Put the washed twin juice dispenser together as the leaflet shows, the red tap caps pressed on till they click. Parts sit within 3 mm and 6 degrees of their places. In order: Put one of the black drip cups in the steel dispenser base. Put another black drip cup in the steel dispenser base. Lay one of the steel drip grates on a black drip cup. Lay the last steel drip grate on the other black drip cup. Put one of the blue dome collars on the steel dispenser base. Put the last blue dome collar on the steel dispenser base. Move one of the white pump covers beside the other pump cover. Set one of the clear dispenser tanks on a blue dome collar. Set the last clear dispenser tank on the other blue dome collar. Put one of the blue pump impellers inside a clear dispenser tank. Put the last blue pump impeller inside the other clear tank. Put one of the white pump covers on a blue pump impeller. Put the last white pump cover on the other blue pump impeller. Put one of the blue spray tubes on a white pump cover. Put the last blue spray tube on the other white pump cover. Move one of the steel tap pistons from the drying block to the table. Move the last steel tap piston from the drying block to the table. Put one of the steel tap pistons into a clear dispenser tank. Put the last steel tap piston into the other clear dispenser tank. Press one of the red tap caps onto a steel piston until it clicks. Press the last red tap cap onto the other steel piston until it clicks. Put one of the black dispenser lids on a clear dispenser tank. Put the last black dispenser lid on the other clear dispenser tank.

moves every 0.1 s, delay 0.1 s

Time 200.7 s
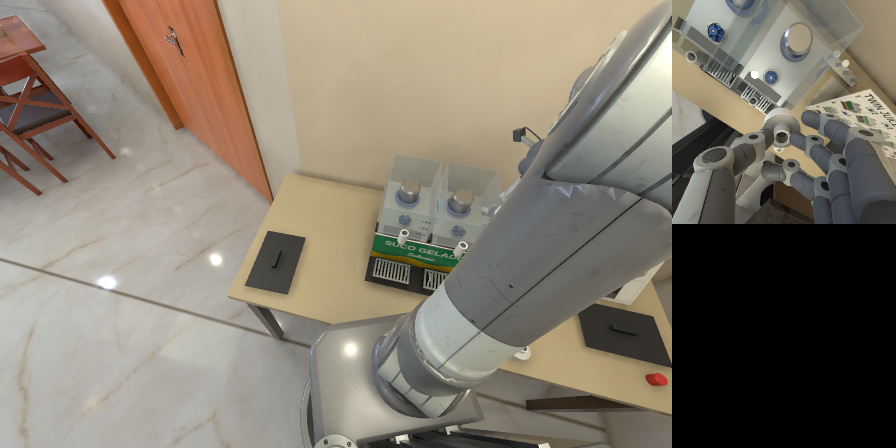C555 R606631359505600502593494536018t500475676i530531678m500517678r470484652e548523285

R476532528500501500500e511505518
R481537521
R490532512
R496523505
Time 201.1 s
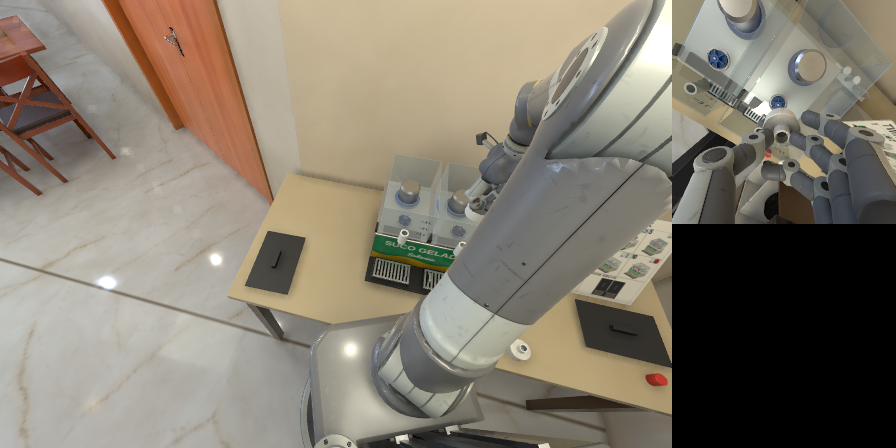C555 R598646369505600501593495536018t500475676i530531678m500517678r470484652e552526294

R499512500
hold
hold
hold
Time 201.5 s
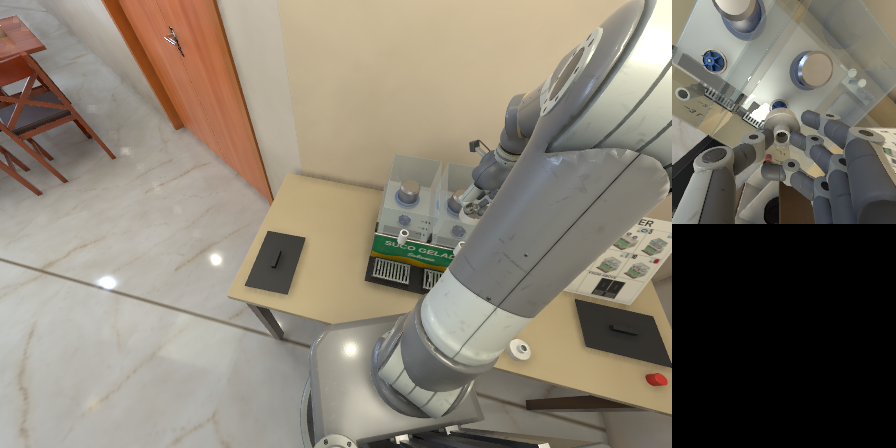C555 R598649369505600502593494536018t500475676i530531678m500517678r470484652e553527295

R500510500501502500500
R500521500
R499529501500502500500
R499531501
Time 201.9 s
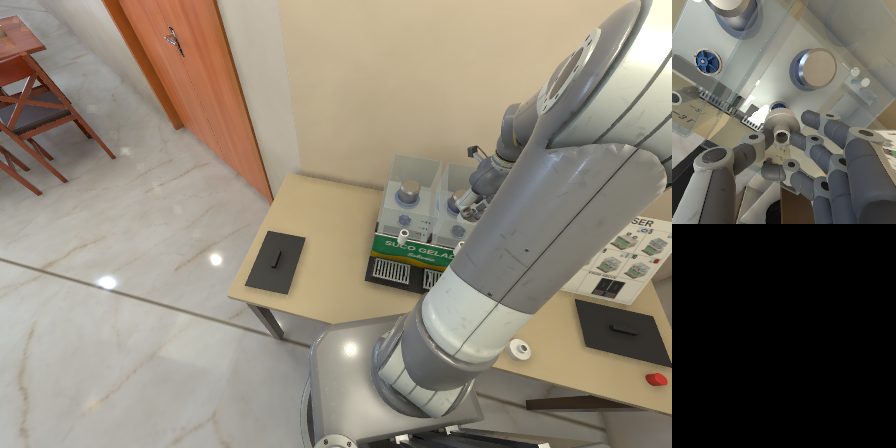C555 R598657369505600502594494533018t500475676i530531678m500517678r470484652e556528299

R499528500500501500500
R500522500
R500512500
hold
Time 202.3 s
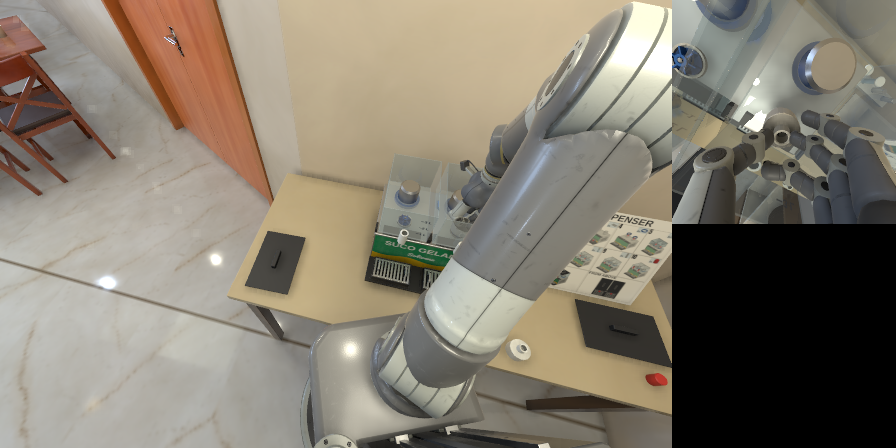C555 R597667369505600502595495532018t500475676i530531678m500517678r470484652e559531304

R499500499
hold
hold
R500502500
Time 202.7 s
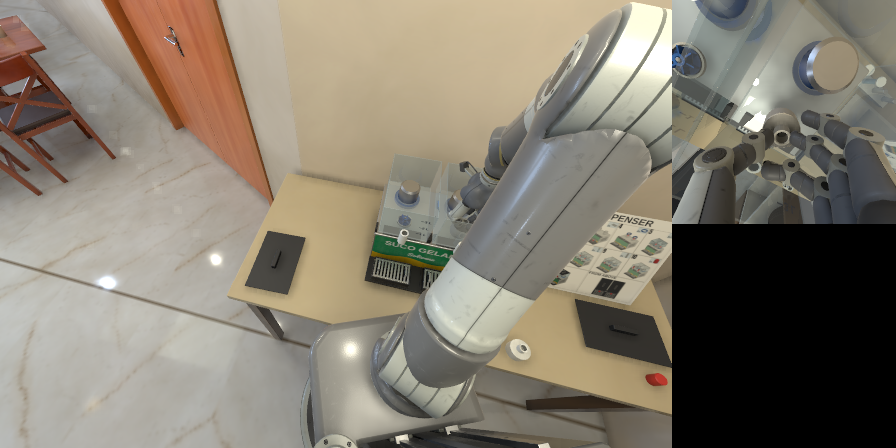C555 R597667369505600502595494532018t500475676i530531678m500517678r470484652e559531304

R499504499
R499507499
R500508500
hold
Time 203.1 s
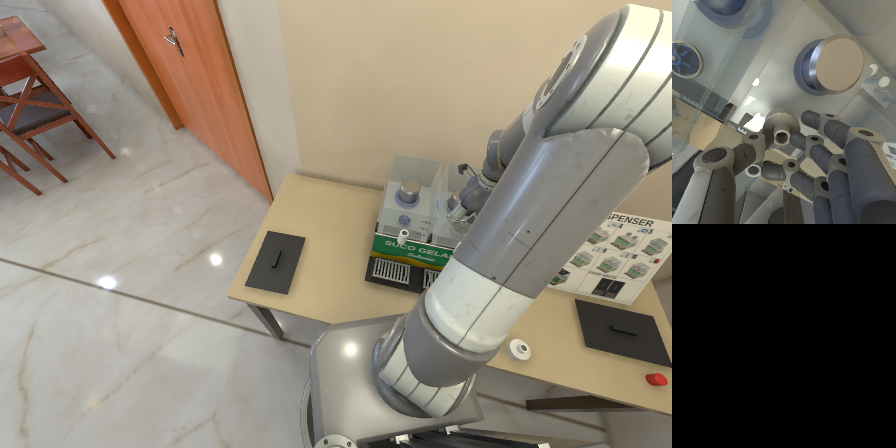C555 R597670369505600502595494532018t500475676i530531678m500517678r470484652e560532305

R500501500
hold
hold
Rt500490500m500507500
Rt500487499m500506499
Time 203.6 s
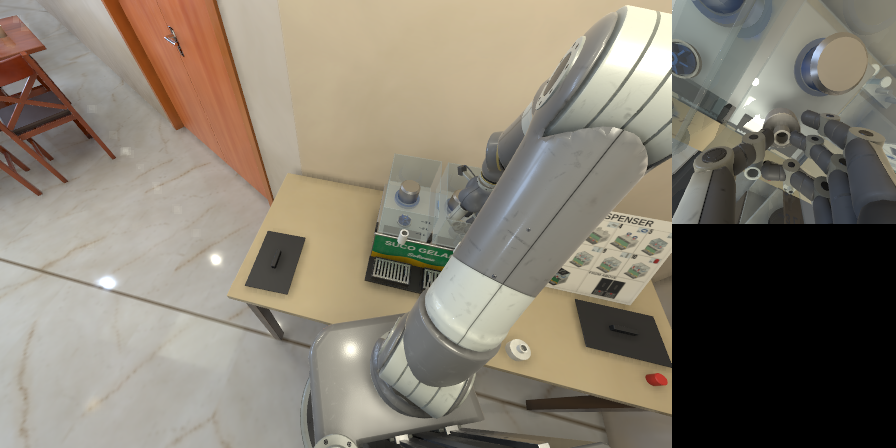C555 R597670369505600502595494532018t500475676i530531678m500517678r470484652e560532305

Rm500506499
Rm500508500
Rt500501500m500508501
Rt500504500m500505501
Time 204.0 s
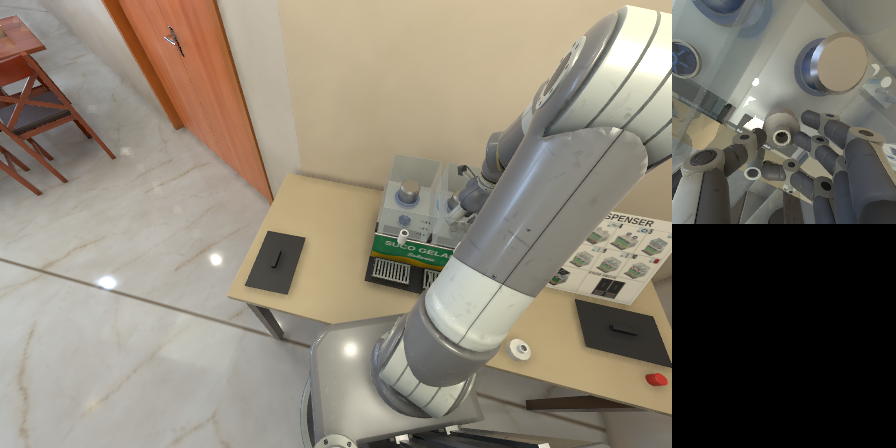C555 R597670369505600502595494532039t500464676i530531678m500525677r470484652e560532305

Rt500505500
hold
hold
hold
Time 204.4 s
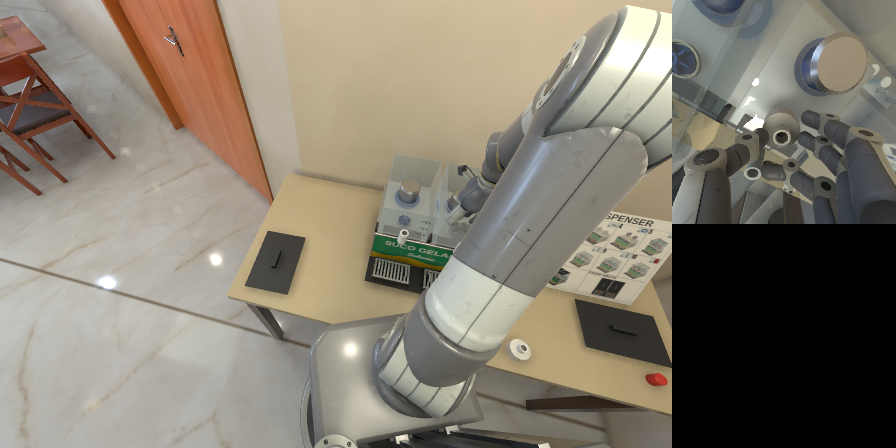C555 R597670369505600502595494532037t500468676i530531678m500529678r470484652e560532305

R501489499
R501476498t500501500
R502462495500502500500
R504453491500503500500
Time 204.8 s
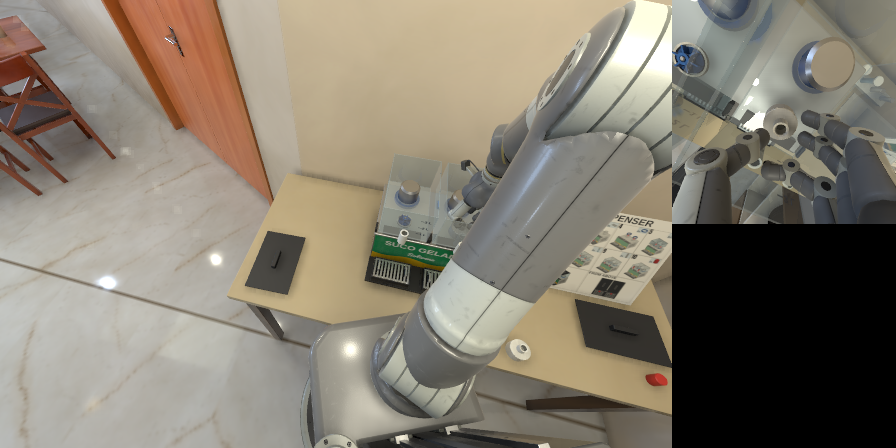C555 R598660368506600502595494531037t500469676i530531678m500529678r470484652e556529299

R509452484500505500500
R513456475500508500500
R518467466499511500500
R522479458499514501500
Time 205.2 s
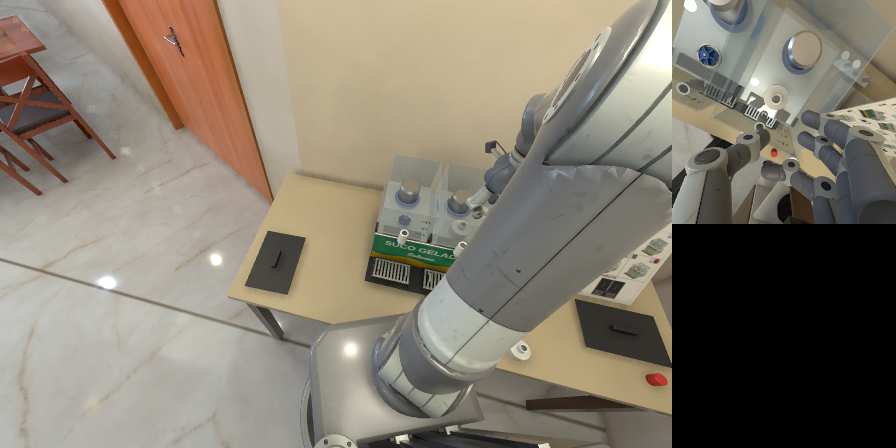C555 R603641357506600502598493520036t500469675i530531678m500529678r470484652e548524286

R524493454499515501500
R525504453499515500500
R524513454499515500500
R524519455499514500500
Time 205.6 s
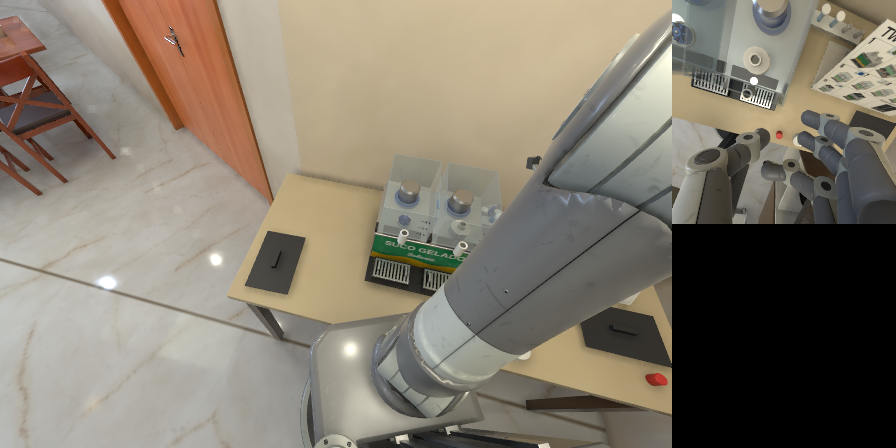C555 R614642337506600501600494496036t500469675i530531678m500529678r470484652e547522280

R523525457499514500500
R521529459500513500500
R520532461500512499500
R519534463499512499500
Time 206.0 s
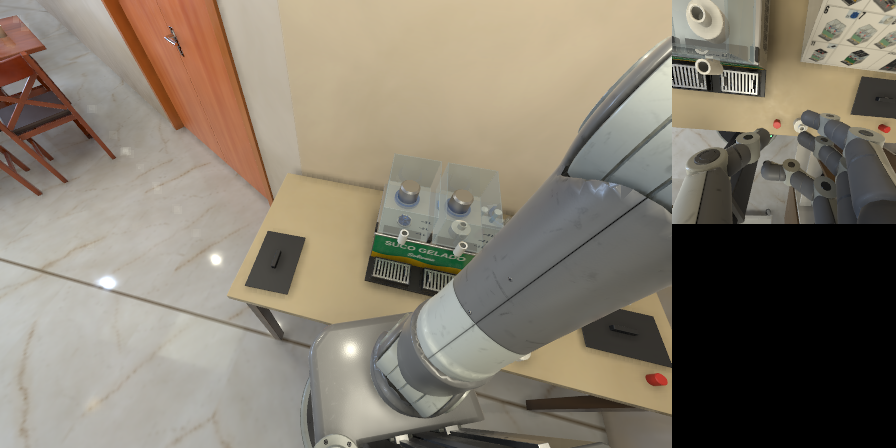C555 R624654318505600499597495476036t500469675i530531678m500529678r470484652e553524281

R518536465499512500500e527507507
R518538467500511499500
R517541468500510499500
R514543472500509499500
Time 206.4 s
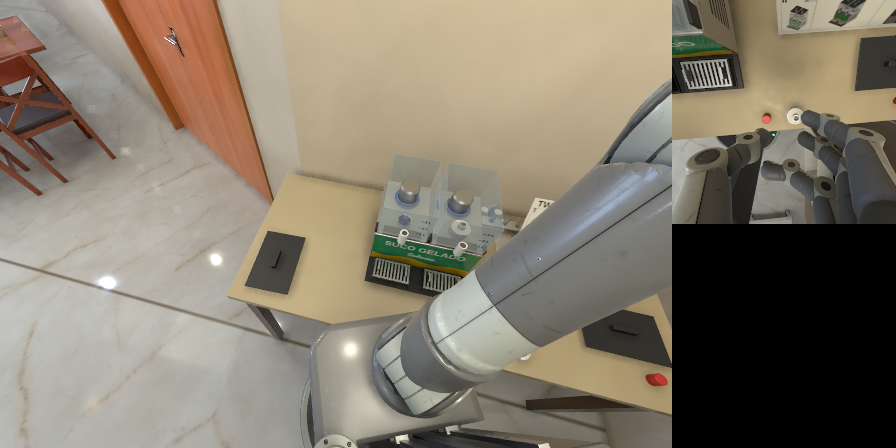C555 R632672303505600498591495460036t500469675i530531678m500529678r470484652e567528285

R513545475500508499500
R512547478500507499500
R510548482500505499500
R507547487500504499500
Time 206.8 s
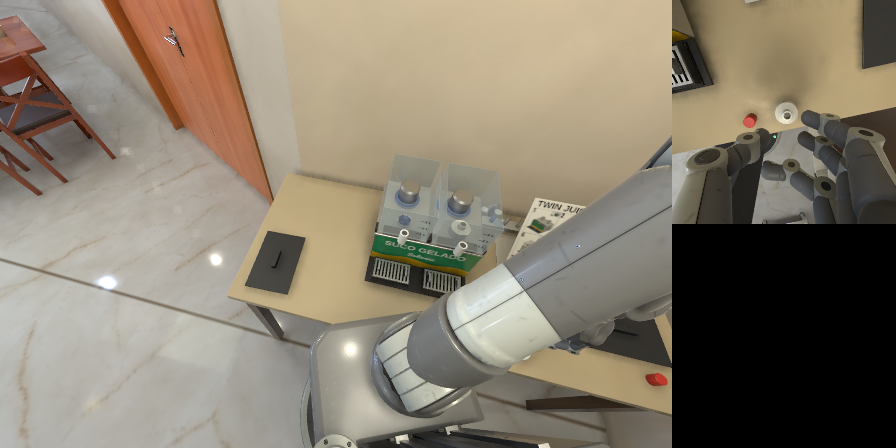C555 R637693293505600497586495450036t500469675i530531678m500529678r470484652e585538289

R504538493
R501526498500501499500
R500513500
hold
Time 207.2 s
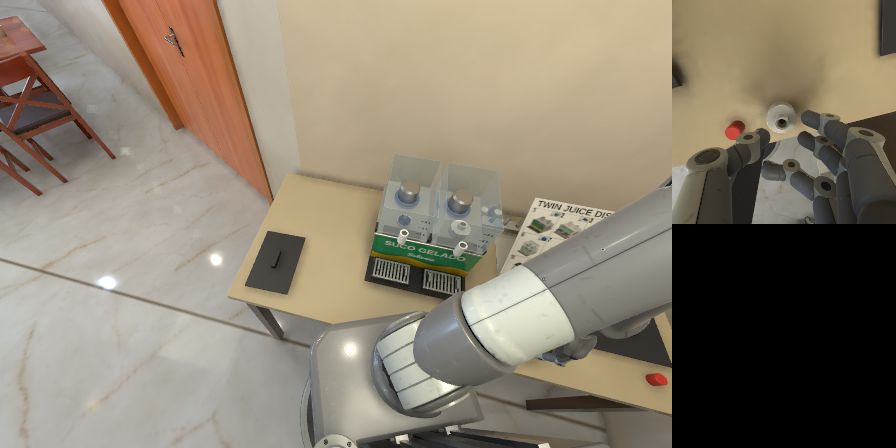C555 R638705290505600497585494448036t500469675i530531678m500529678r470484652e595546290

hold
hold
hold
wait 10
R500509500
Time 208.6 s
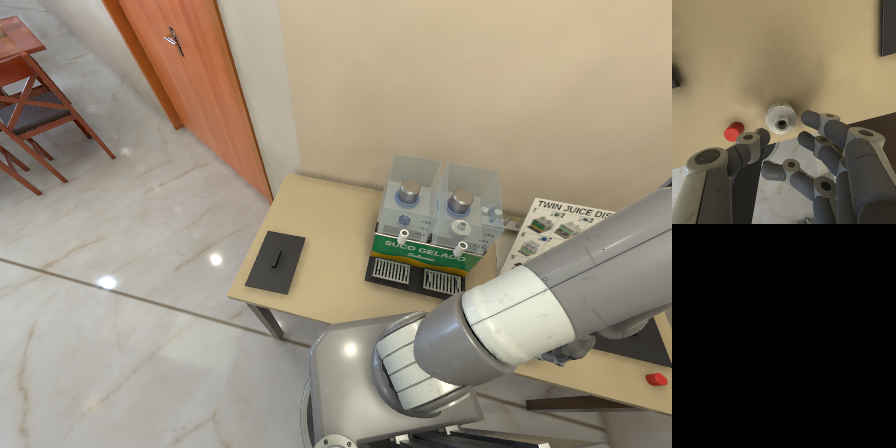C555 R638705291505600497585494448036t500469675i530531678m500529678r470484652e595546290

R501518500
R501521500
R500519500
R499514499500500500500
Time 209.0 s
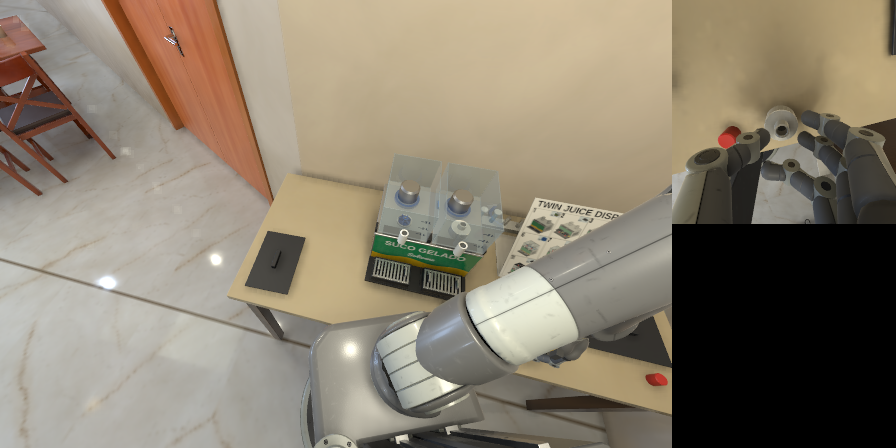C555 R638713291505600497585494448036t500469675i530531678m500529678r470484652e601552291

R500510500
R500505500
hold
hold
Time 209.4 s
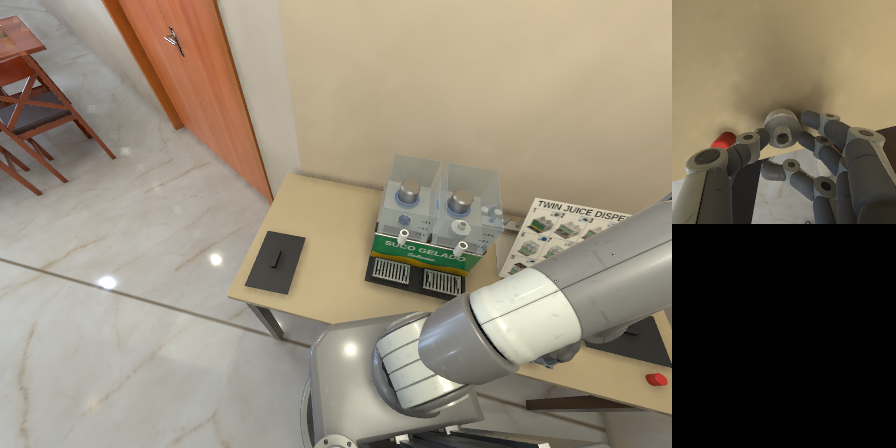C555 R638717291505600497585494448036t500469675i530531678m500529678r470484652e603554291

hold
Rt500506501m500493501
Rt500506500m500491499
Rt500505500m500490499
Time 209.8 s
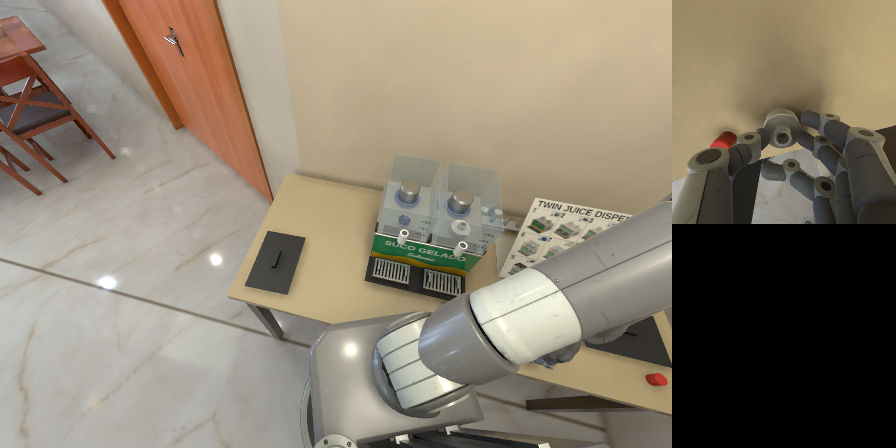C555 R638716291505600497585494448028t500473676i530531678m500524678r470484652e603554291

Rm500489498
Rm500490498
Rm500490497
Rt500503500m500489497
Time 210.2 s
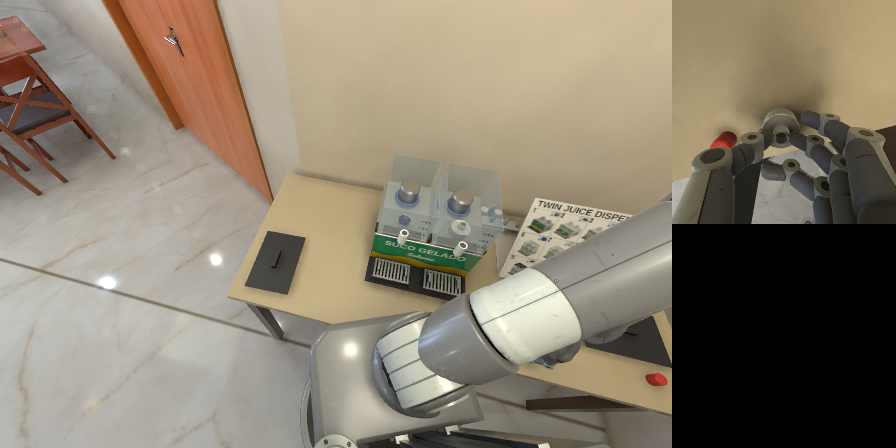C555 R638716291505600497585494448020t500473676i530531678m500516677r470484652e603554291

Rt500505500
Rt500507499
Rt500509498
Rt500510497
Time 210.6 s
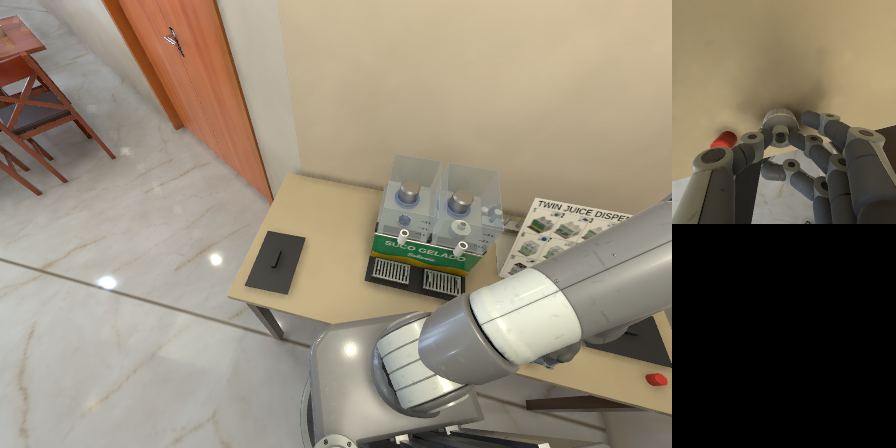C555 R638716291505600497585494448018t500474677i530531678m500516678r470484652e603554291

hold
R500499500
R499490500
R498478501
R495465503500498500500
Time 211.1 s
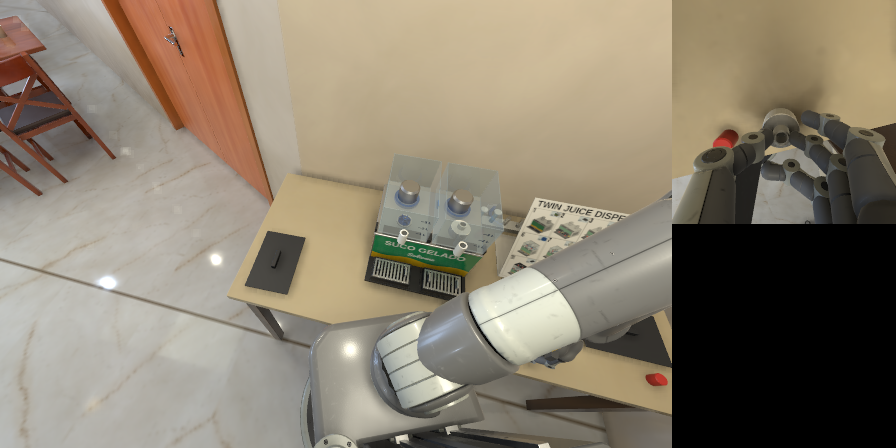C555 R638711291505600497585494448018t500475677i530531678m500516678r470484652e600550291

R490457505500497500500
R485454509500496500500e459467493
R481453512500495501500e455469492
R478454513500494501500
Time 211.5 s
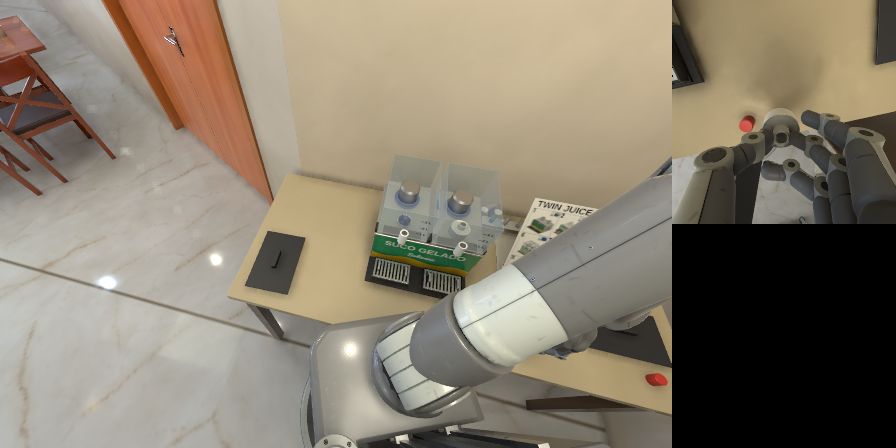C555 R632691294506600498588494453018t500475677i530531678m500516678r470484652e581535288

R476456516500493501500
R474458518499492501500
R473459520499491500500
R471461522500491501500
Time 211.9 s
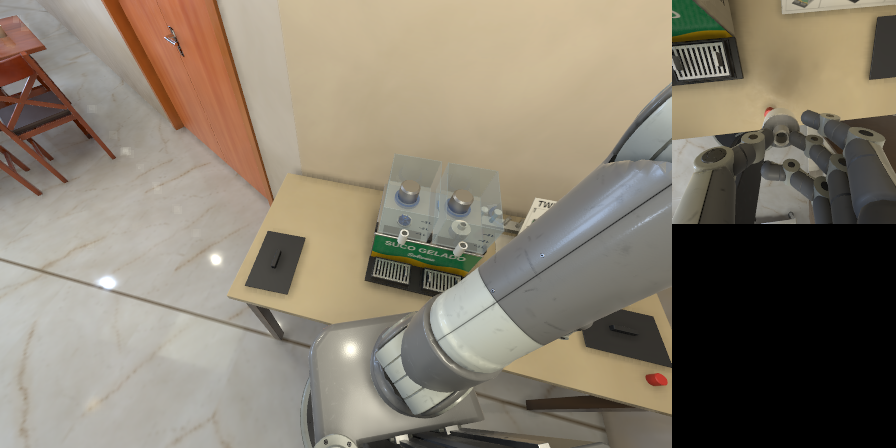C555 R621672302506600498593493465018t500475677i530531678m500516678r470484652e559525282

R470463524500491501500
R470464526500491501500
R470465527500491501500
R470468529500491501500
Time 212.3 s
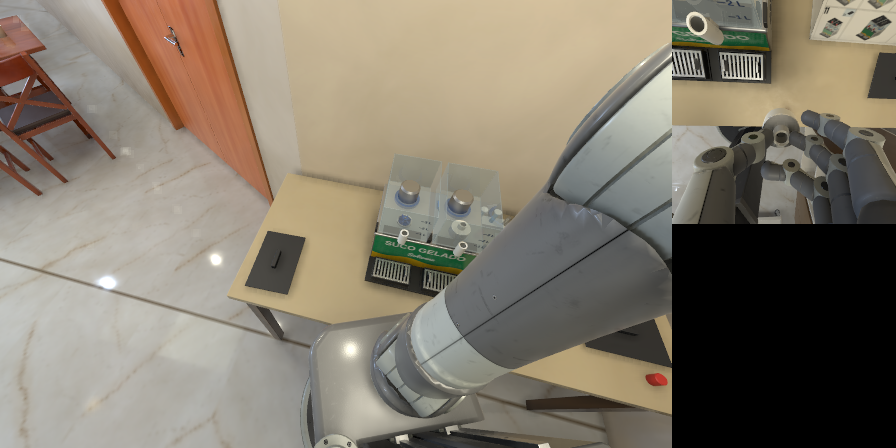C555 R607656313507600500597494478018t500475677i530531678m500516678r470484652e541521272

R470470531499490501500
R469471533499490501500
R469472534500490501500
R469474535500490501500
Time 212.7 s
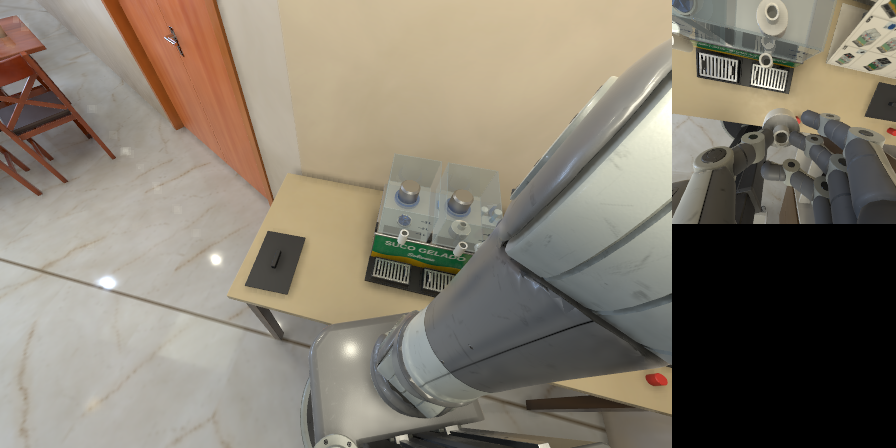C555 R593643327507600500600493493018t500475677i530531678m500516678r470484652e533521265

R469476538500490501500
R470480540501490501500
R470482540501490501500
R470485540500490501500
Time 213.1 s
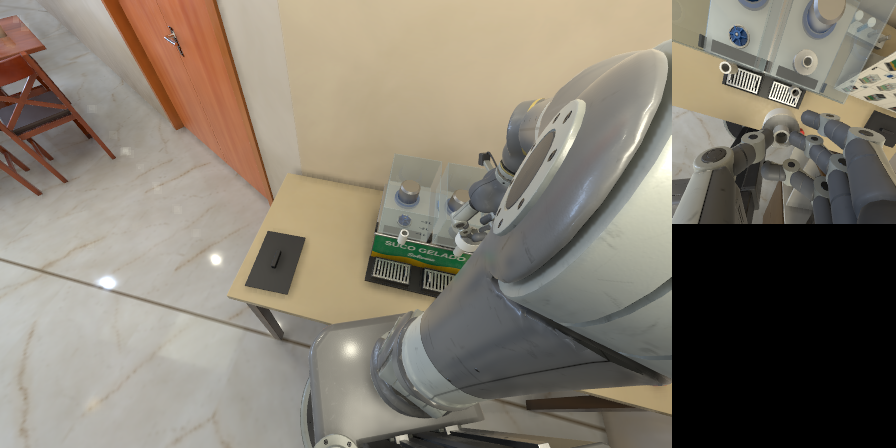C555 R580633344506600501599493508018t500475677i530531678m500516678r470484652e532521266

R470489542500490501500
R471494544500490501500
R471498544501490500500
R472507544501490500500
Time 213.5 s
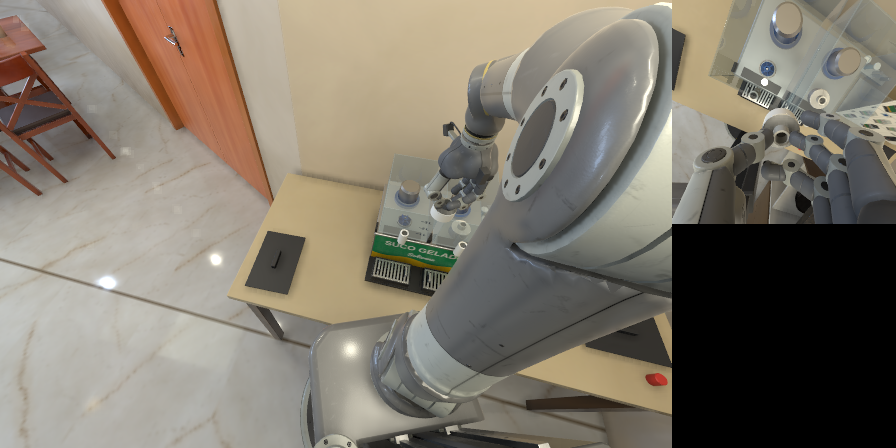C555 R566630363506600501597494524018t500475677i530531678m500516678r470484652e536521275

R475517541501491501500
R481530533501493501500
R487537523501495500500
R493533513e512507523
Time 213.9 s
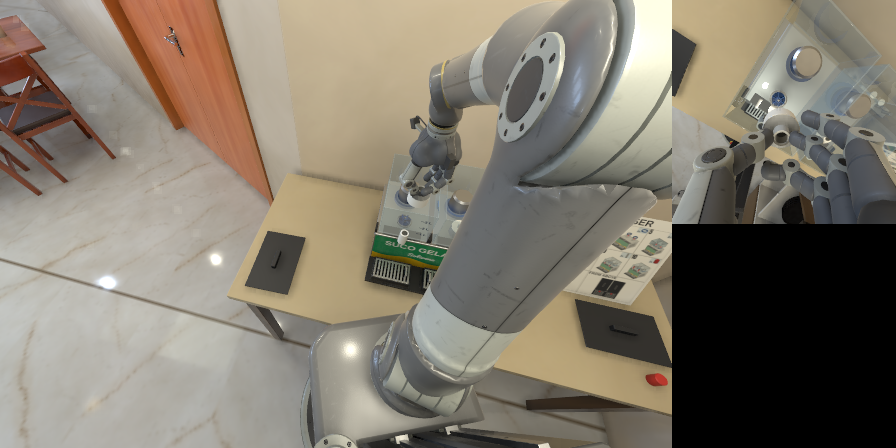C555 R557642378506600501594494535018t500475677i530531678m500516678r470484652e542524291

R498524505
R501513500
hold
hold
